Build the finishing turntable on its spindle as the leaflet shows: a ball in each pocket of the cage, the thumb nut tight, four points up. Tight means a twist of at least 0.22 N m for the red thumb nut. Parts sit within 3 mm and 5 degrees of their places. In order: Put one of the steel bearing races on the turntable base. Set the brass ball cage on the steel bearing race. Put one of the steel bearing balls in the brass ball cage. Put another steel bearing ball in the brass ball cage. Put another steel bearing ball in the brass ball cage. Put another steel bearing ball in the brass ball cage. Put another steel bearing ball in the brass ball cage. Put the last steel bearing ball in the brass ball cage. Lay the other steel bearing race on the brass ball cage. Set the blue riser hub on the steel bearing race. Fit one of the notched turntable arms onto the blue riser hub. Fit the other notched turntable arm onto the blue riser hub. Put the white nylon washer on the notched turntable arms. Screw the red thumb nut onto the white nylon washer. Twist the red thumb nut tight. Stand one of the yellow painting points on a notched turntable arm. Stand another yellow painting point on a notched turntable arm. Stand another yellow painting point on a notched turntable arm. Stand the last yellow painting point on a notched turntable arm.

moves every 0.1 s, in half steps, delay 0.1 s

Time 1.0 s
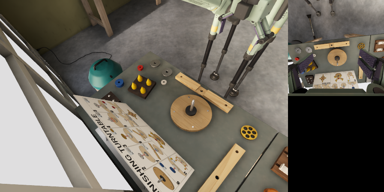C557 R565593354501600500559499419120e519571421

hold
B505500503
B518500512
B534500522
B546499529
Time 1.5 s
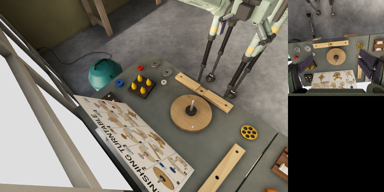C557 R564592348500600499562499422120e515571412

B549499531
B545500529
B535500522
B518500511
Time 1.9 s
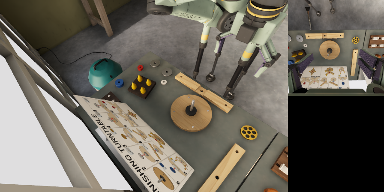C557 R559593331501600500568499427120e507571395

hold
hold
hold
hold
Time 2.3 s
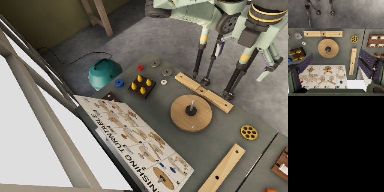C557 R559592329501600500569499427120e505571389

hold
hold
E498502
E488512
E477525
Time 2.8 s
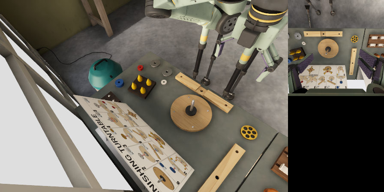C557 R559593329501600500569499427120e505571389

E473528
hold
hold
hold
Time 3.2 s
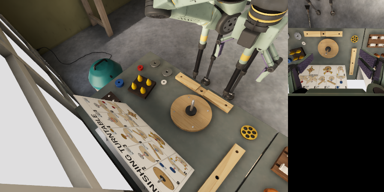C557 R559593329501600500569499427120e505571389

hold
hold
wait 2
R490510513500506500460
R479520528500514500460
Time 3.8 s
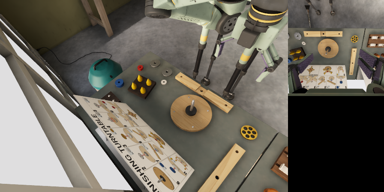C557 R558593329501600500568499427120e505571389

R466532543500526500460
R458538552500534500460
R454540555500536500465
R459538551502536499500
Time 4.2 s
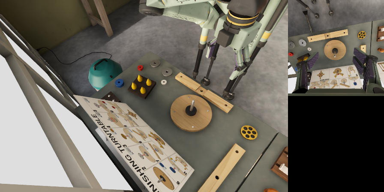C557 R550600339500600499551499414092e499575401

R462536549502536499500
R463534546501536502500
R464530545501538502500
R467530542500538500500
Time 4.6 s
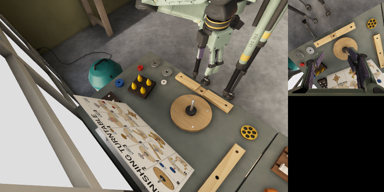C557 R542608349500600500525500403071e495579417

R469530541500536500500e501510568
R467530542502538499500e505508570
R469528541502536499500
R467530539500536500500
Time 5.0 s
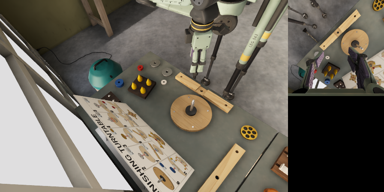C557 R535615359501600500497500400071e495582433

R467530539501538502500
R469528538501536502500
R469528538500536500500
R470528540500536500500
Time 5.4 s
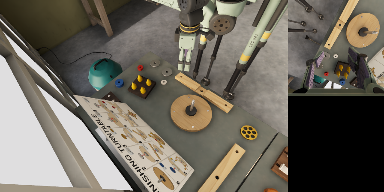C557 R527622368500600500466500406071e498586450

R470528540500538500500
R469528538500538500500e527504558
R467528539500538500500e542482564
R469528541501536502500e546478563
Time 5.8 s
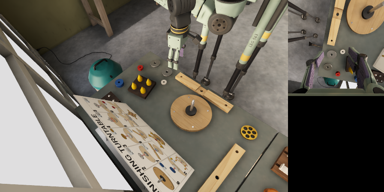C557 R520629377501600500440500420071e504587464

R470528540501536502500e537494552
R469530541500536500500e532510549
R467530542500536500500
R466532543500538500500
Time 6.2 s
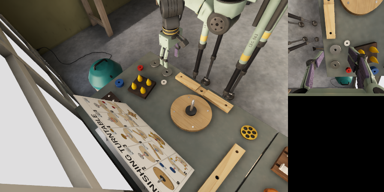C557 R514634385501600500422500437071e510587472

R464532545500536500500
R463534546501536502500
R461536550501538502500
R462536551501536502500
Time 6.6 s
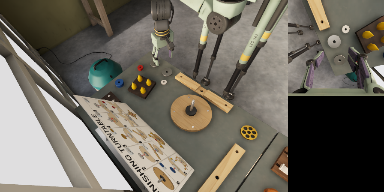C557 R506642395501600500408501462071e517591482

R460538553498534501500
R459538551498532501500
R469526538501522502500
R480516524501512502500
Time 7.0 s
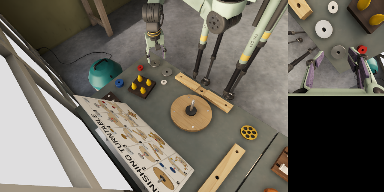C557 R497650406500600499401500486071e525596491

R492508512501506502500
hold
R500500500
hold
